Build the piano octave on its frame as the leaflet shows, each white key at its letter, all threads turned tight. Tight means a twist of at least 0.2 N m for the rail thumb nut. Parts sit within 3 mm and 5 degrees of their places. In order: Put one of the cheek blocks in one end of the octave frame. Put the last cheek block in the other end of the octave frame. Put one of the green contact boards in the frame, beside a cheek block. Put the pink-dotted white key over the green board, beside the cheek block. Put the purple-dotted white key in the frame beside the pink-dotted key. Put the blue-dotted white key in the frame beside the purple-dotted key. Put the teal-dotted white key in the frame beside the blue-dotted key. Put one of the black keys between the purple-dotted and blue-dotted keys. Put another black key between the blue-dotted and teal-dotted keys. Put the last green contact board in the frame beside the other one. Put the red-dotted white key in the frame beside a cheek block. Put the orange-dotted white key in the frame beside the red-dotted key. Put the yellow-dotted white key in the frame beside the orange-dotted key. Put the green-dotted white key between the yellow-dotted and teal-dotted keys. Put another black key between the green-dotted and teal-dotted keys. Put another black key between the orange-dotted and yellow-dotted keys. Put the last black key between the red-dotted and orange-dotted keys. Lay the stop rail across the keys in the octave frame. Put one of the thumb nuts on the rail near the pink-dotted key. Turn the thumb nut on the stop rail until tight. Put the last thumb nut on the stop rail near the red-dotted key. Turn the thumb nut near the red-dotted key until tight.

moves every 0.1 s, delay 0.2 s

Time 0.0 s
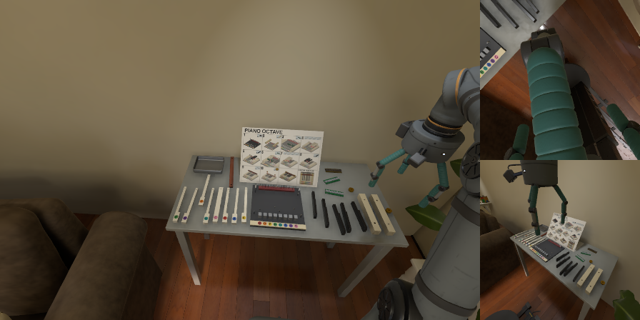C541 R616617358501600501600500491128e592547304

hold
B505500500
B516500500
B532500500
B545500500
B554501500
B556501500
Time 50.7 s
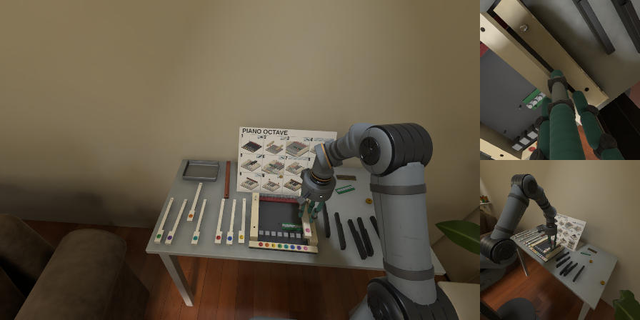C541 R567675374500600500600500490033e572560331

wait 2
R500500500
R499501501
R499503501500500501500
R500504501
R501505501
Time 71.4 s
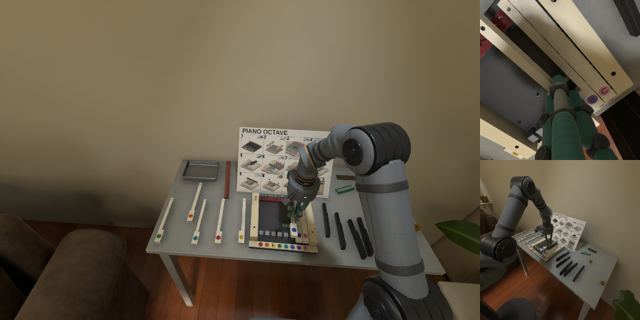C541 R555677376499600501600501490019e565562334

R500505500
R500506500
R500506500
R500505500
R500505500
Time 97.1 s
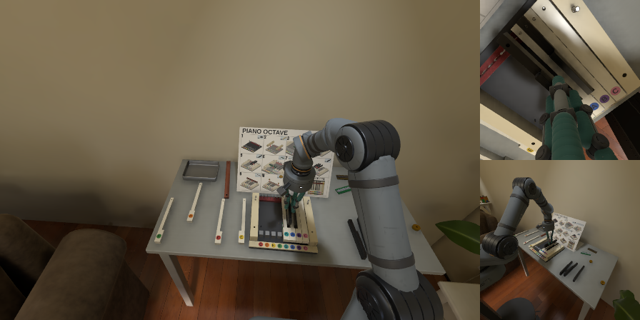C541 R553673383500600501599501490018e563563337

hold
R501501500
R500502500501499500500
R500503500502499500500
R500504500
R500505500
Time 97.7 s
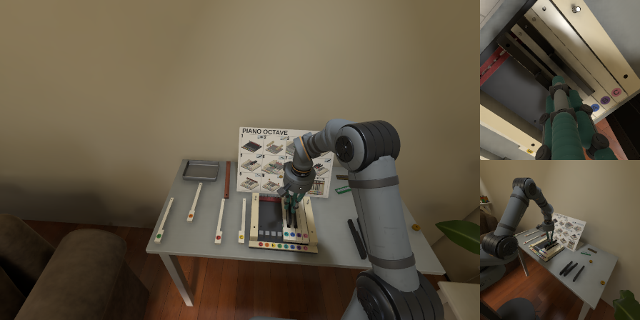C541 R553674383499600501600501490018e563563337

R500506500
R500506500
R500506499
R500505500
R500505500
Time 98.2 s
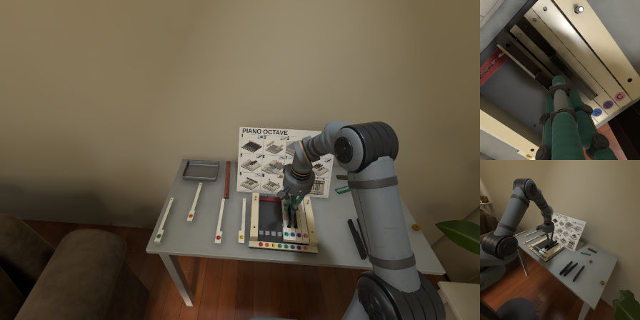C541 R553676383499600502600501490018e563564338

R500505500
R500504500
hold
hold
hold
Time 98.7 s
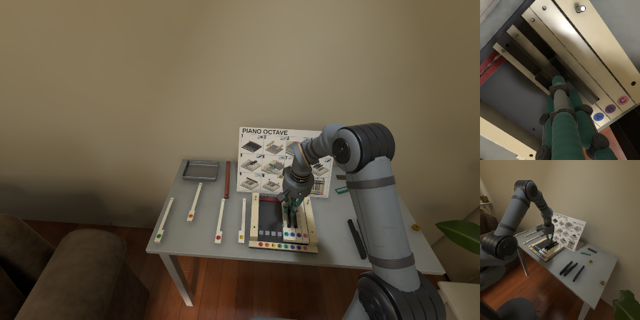C541 R553679383499600502600501491018e563565339

R500500500500500500510
R500500500500500500505
hold
hold
R499495500
R500486500
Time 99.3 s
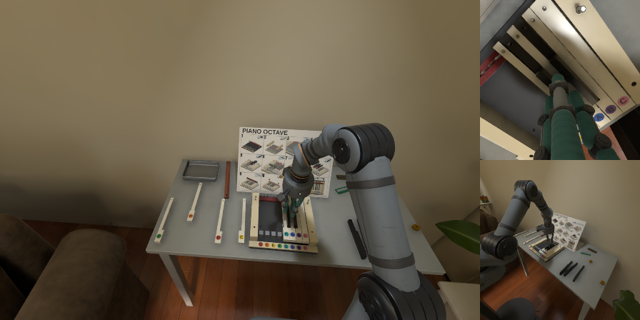C541 R553679383499600503600501490023e563566339

R506481502501505500503
R518481508502515502500
R532486513504525503500
R543494518506533504500
R548498520506538504500
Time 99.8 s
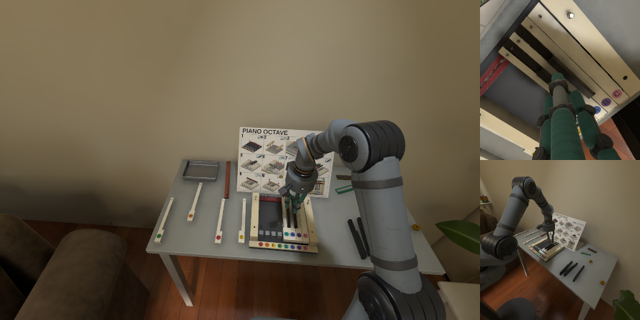C541 R556672385499600504598502480026e566562336

R549499521506540504500
R549499522507540504500
R549499521508540504500
R550499520508540503500
R550499521507540503500
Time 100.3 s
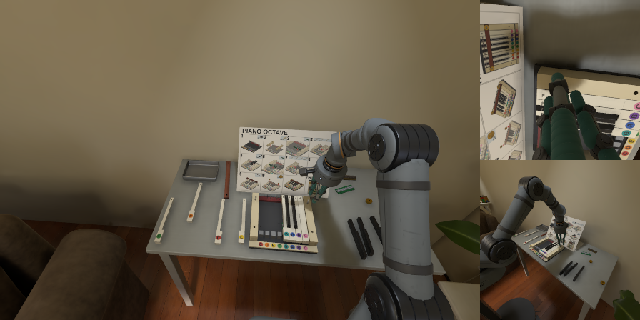C541 R582670395498599517561514422026e580563335

R550499522507539504500e520511505
R550499521507539503500e518513506
R550499522507540502500
R546498527508540501500
R541500532507540499500
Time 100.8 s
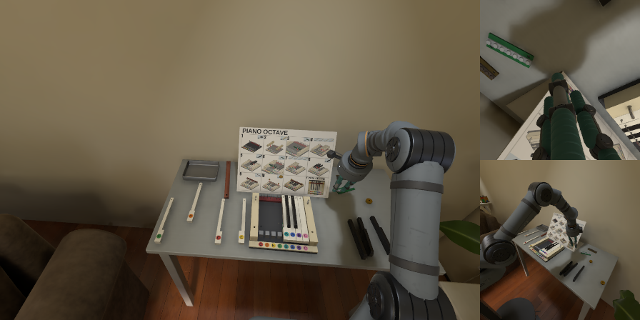C541 R610670406508596527490528404026e591568337

R536502536506539496500
R528509534505533495500
R518519526504523495500
R511525515503513496500
R505523507502505497500
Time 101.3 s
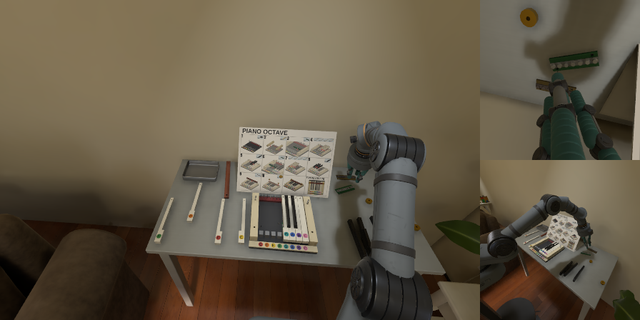C541 R631671422528593525431537438026e592582351

R501515503501501498500
R498507501
hold
hold
hold
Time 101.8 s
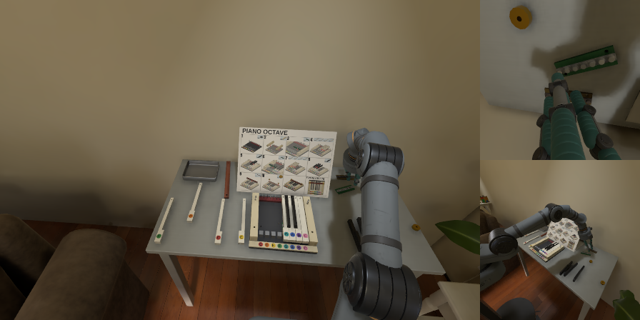C541 R634681426534591524425541448026e591591357

R500501500
R500503500
R500505500
R500506501
R499506501
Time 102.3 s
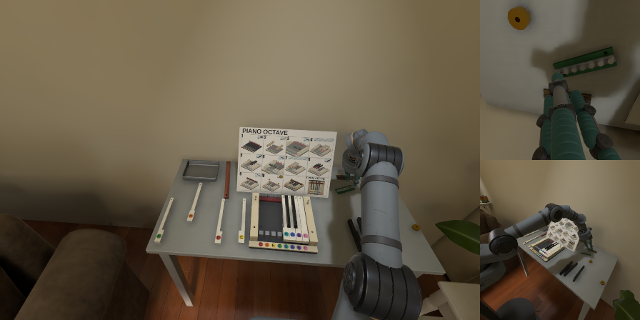C541 R634682426534591524426542448026e591592357

R499505500
R499505500
R500506500
R500506500
R500506500
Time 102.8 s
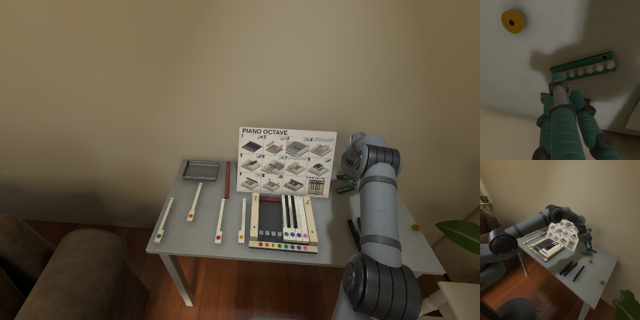C541 R634685426534591524426542448026e591593357

R499505500
R500505500501499500500
R500506500
R500506500
R499506501
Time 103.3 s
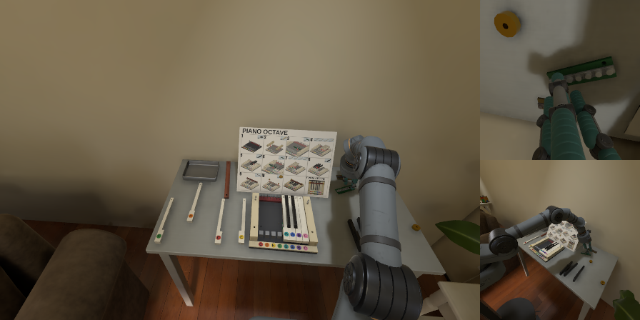C541 R634688426534591525426542447026e591595358

R500506500
R500505499
R501503499
R500502500
hold
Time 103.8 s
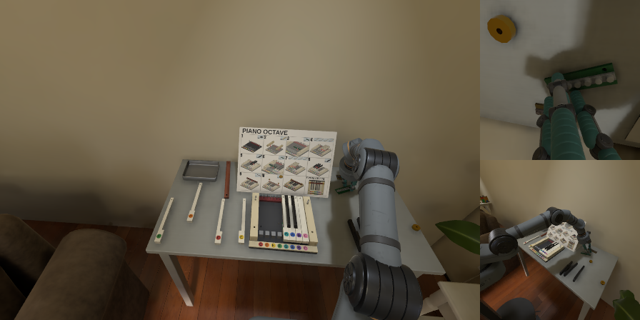C541 R633691426534591525426542447026e591597358

hold
R500500500500500500487
hold
hold
hold
R500498500500500500494
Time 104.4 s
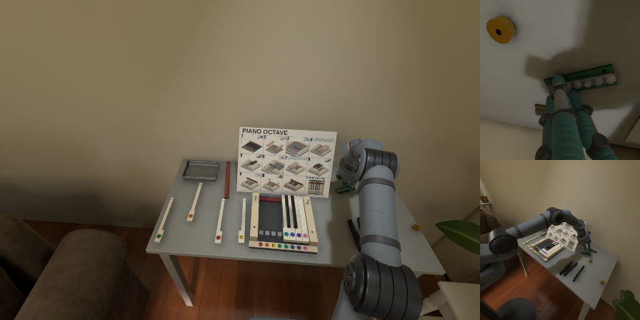C541 R633691426534591525426542447015e591597358

R500490501
R500479500
R499467499
R498459498500496500500
R493459492499484501500
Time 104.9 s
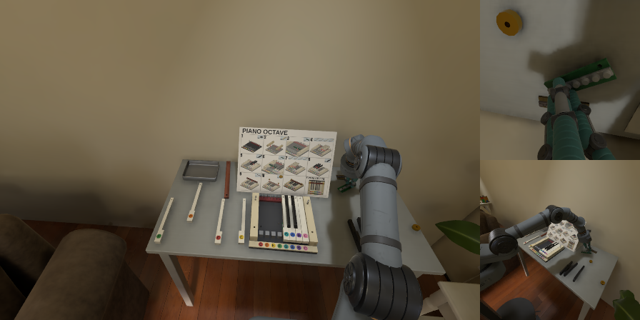C541 R633685426534591525426542447012e591594357

R488466486499473501500
R484480481499465501500
R482494479499460501500e521482465
R481501479500458502500
R480501479500458503500
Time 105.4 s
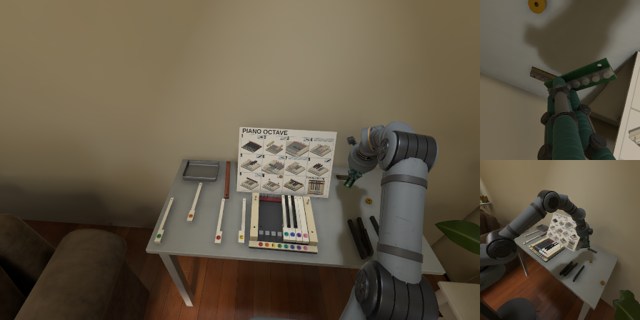C541 R628668420521591536456542421012e594575346

R477500481500458503500
R475500484500458502500
R474501486500458502500
R473501487500458502500
R472500488500458501500
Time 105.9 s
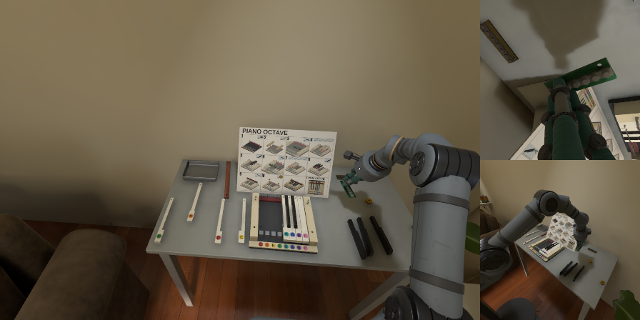C541 R616668409490591540524541412012e604574332

R473500488500458501500
R472501488500458501500
R473501487500459501500
R473501487499459501500
R474501487499458500500
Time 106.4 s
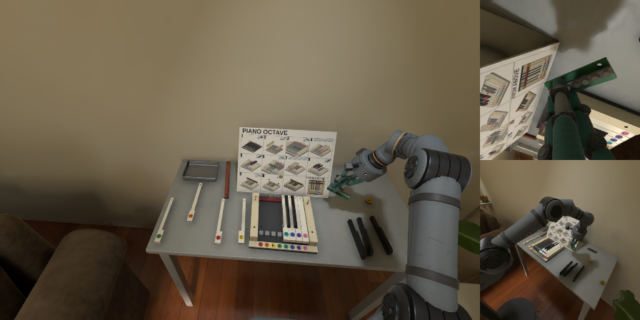C541 R601668403464591521579541455012e606580336

R474501487500458500500
R474501487500459500500
R474501486499459500500
R474501487499459500500
R475501487499459500500
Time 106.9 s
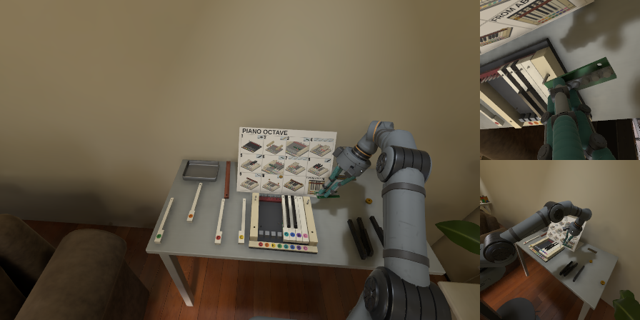C541 R587668396460591490588541523012e599587348

R476501487499458499500
R476501487500458499500e464502514
R475501487499459500500e463499509
R476501487499459500500e463496505
R477501488500459499500
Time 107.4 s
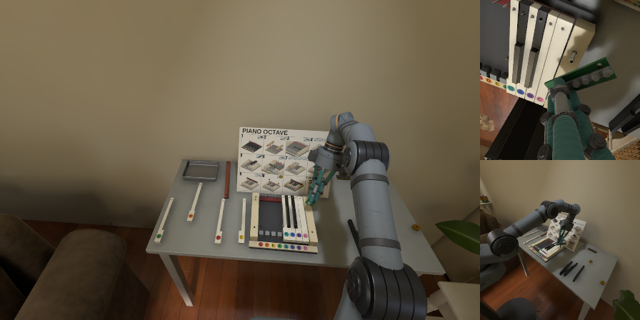C541 R574668389480591465547540579012e582589357

R477500488500459499500
R477500489500459500500
R477500490500459500500
R477500490500460500500
R477499490500460500500
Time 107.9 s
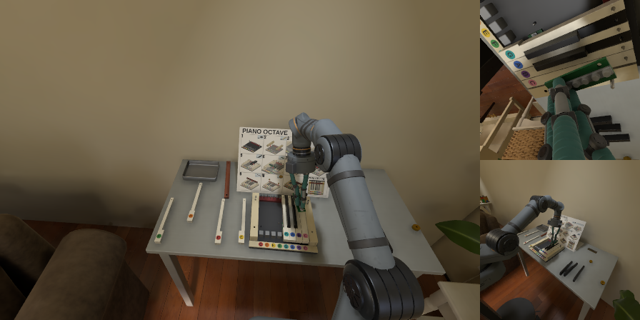C541 R561668383511592461478540589012e562584357

R477499490500460500500e473488478
R477500491500460500500
R477500491499460500500
R477502492499461500500
R477506493500464501500
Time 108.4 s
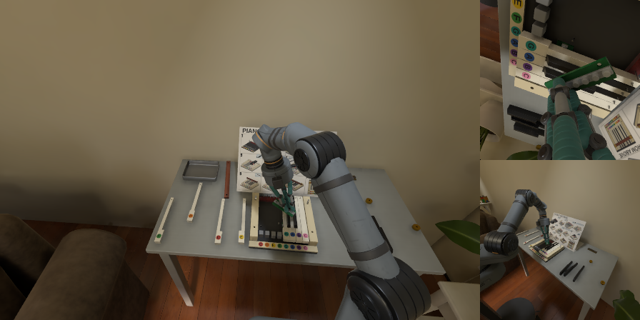C541 R548668378535591480422540548012e546576346

R482516494500472501500
R489525496500481501500
R495526498500490501500
R498519499
R499509500
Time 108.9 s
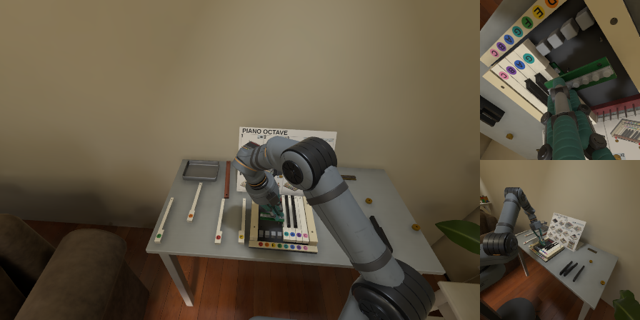C541 R539676375541591501409541501012e537573336

R500503500500500500500
R500500500
hold
hold
hold
hold
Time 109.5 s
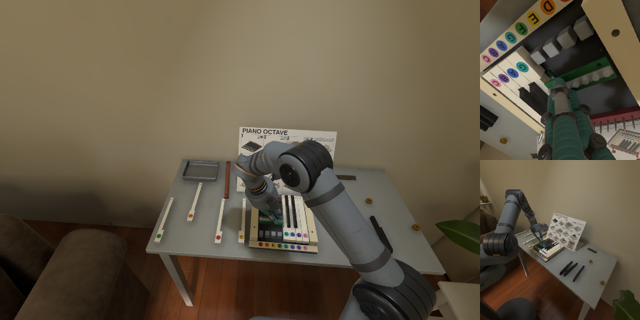C541 R538680375540591501409540500012e536576337

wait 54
R500502500
R499504500499499501500
R499505501498499501500
R499506501
R499506500
R499505500
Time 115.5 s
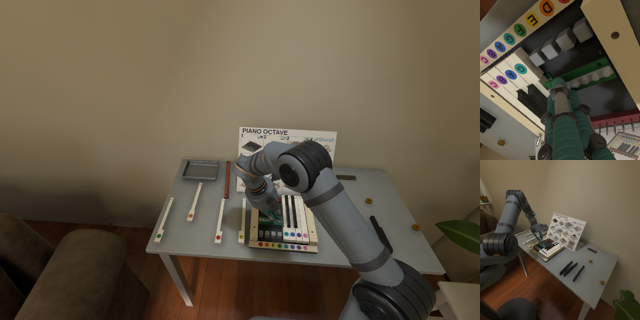C541 R538681375540592500408540498012e536577338

R500505500e502505498
R500506500
R501506500
R500506500
R500506500
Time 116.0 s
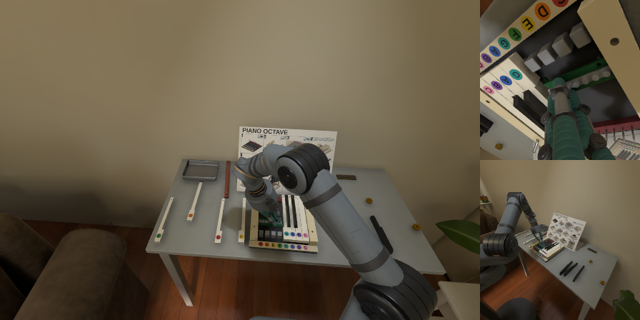C541 R538684375540592500408540498012e535579338

R500505500
R500505500
hold
hold
hold
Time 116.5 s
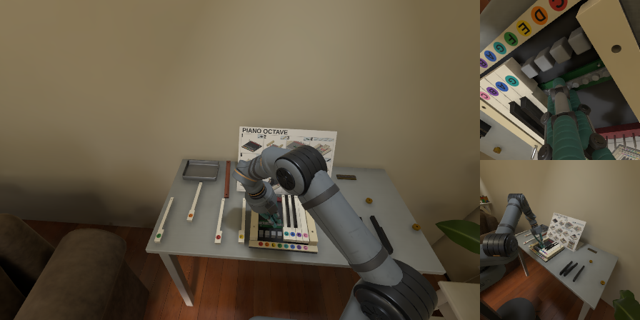C541 R538687375540592500408540498012e535581339

hold
hold
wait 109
R500501501500500500510
R500501501500500500507
hold
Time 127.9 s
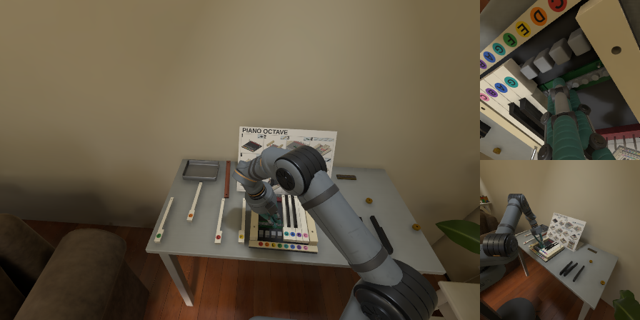C541 R538687375540592500408540498012e535581339

R500500500
hold
R500494500
R500486500
R499475499500502500500
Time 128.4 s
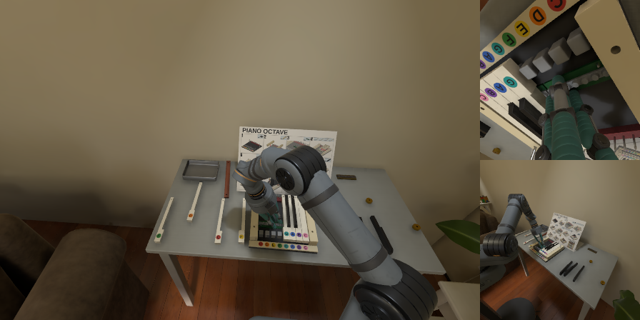C541 R538687375540592500408540498019e535581339

R496466499500506501515
R490471500501517502500
R482485500502529503500
R477497499502537504500
R476501499502539504500e498513515
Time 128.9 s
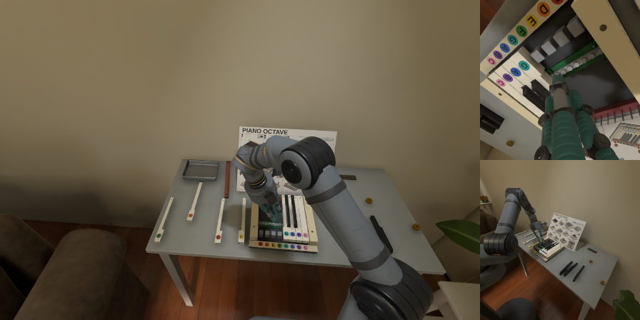C541 R536674375537593497408538510023e536574338

R477501499502539504500e502514512
R477500500502539504500
R476501500503539504500
R476501501504539503500
R477500500505539502500
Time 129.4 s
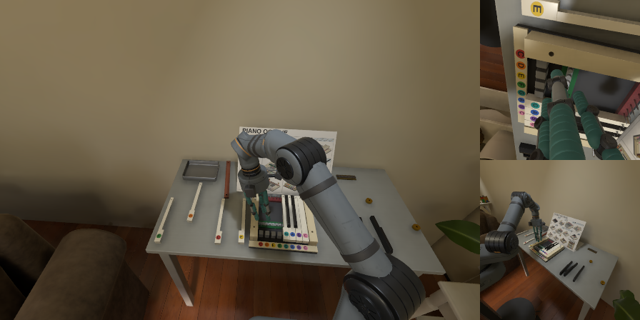C541 R523674375521595478436530571034e536579345

R477500501505539501500
R477500501505538500500
R477500502505538500500e505503489
R477500501505539500500
R478500501505539499500
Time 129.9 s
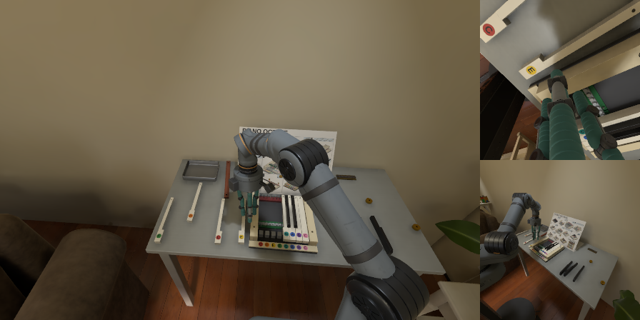C541 R510674375502598479501521598034e537580344

R477501501505539498500
R477501502504539498500
R478500501503539497500
R479500502503539496500
R478500501503539495500
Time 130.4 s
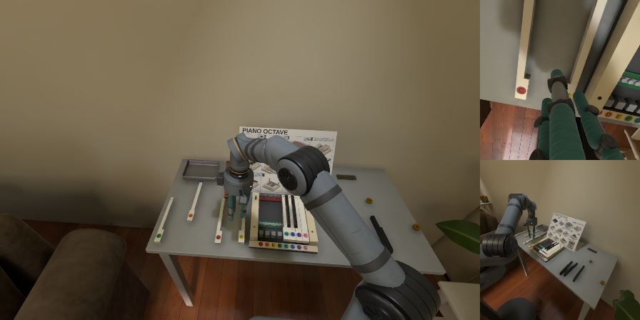C541 R498674376493599490567512573034e536581338

R478500501503539495500e483508495
R480505501503535496500
R484513501502529497500
R490518501501520498500
R496518501501510499500
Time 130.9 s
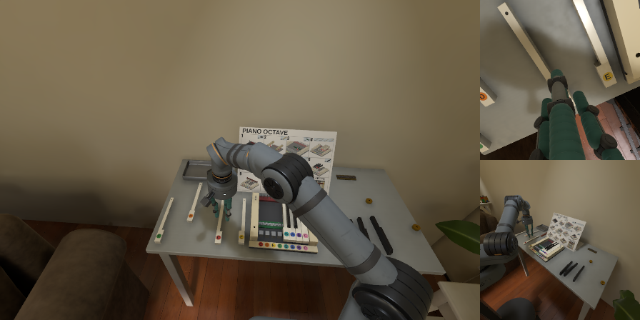C541 R486675377497600499599503511034e527585336

R499513501
hold
hold
hold
hold
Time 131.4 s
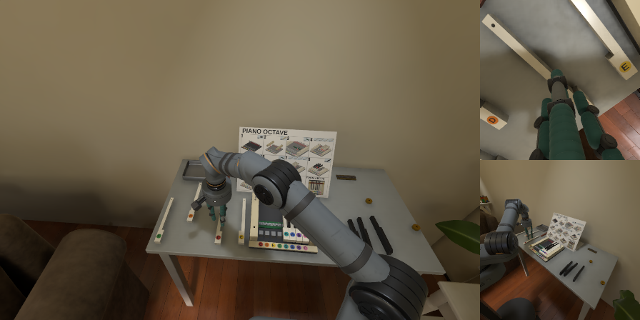C541 R483682377499600500600501491034e523590337

R500502500
R500504500
R500505500
R500505500
R500506500
R500506500
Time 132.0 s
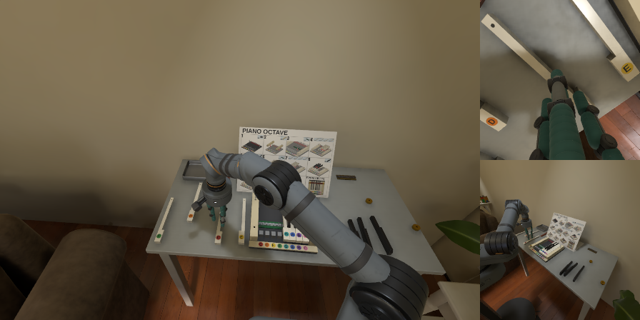C541 R483684377499600501600501492034e523591337

R500506500
R500505500
R500505500
R500506500
R500506500
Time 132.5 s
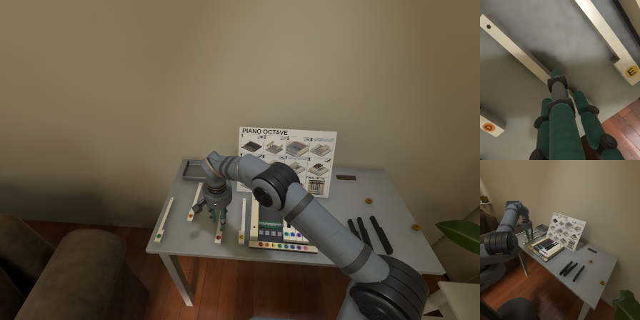C541 R483687377499600501600501492034e523593337

R500506500
R500506500
hold
hold
hold
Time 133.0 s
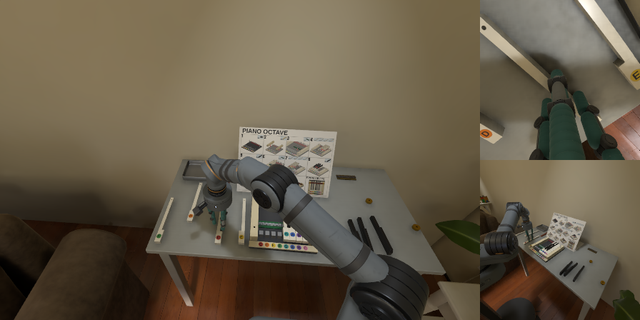C541 R483690377499600501600501492034e522595338

R500500500500500500479
hold
hold
hold
hold
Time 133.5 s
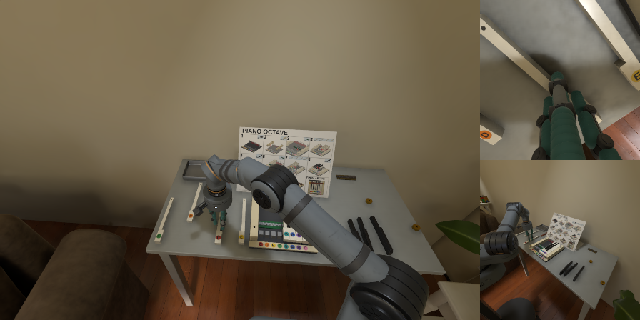C541 R483690377499600501600501492024e522595338

hold
hold
hold
R500497500
R500489500
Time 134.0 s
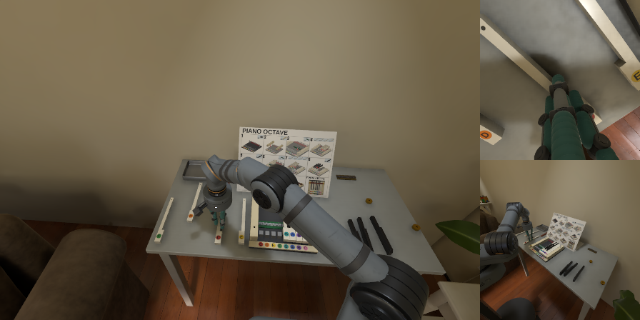C541 R483690377499600501600501492020e522595338

R500480500
R501471500
R504464500e506480496
R513461501e513479495
R524465501
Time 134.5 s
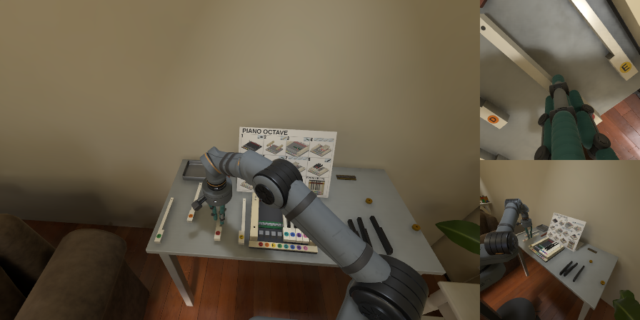C541 R483680377499600501600502492020e523589337

R536478501
R545491502
R547497503499501500500
R547499502
R547501502
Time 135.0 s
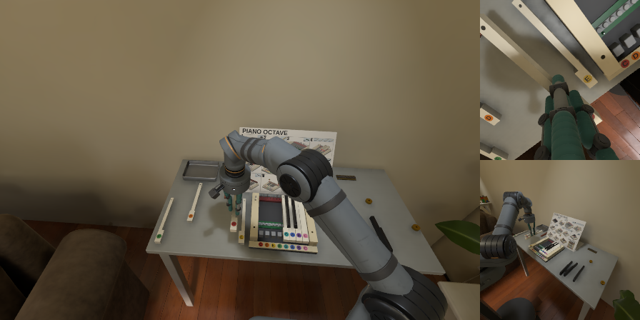C541 R501668378499600501600502491020e535579333

R543504502
R533512502
R522518501
R511518500
R503513500500501500500
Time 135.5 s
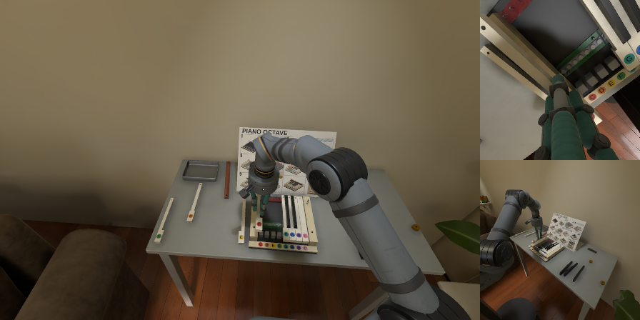C541 R523671379499600500600502491020e550576331

R500507500
hold
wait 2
R500501501500500499500
R499502502501499498500
R499503501e498505498
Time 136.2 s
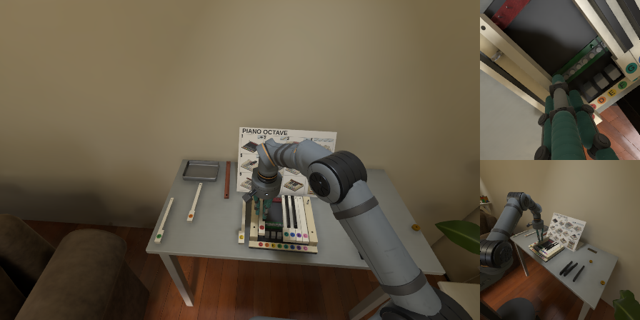C541 R525676379499600500599501490020e551578331

R500505500
R501506500
R500505500
R500505500
R500505500
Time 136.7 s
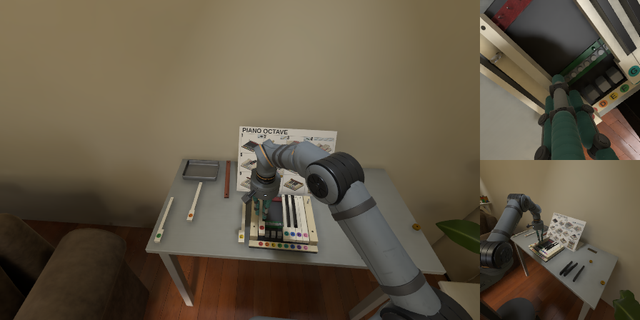C541 R524677379500600501600500491020e550579332

R500506501
R499506501
R499505500
R500503500
hold
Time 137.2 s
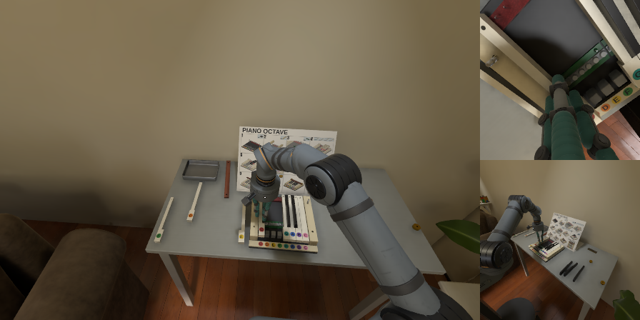C541 R524680379500600501600500491020e550581332

hold
R500500501500500500510
R500500501500500500505
hold
hold
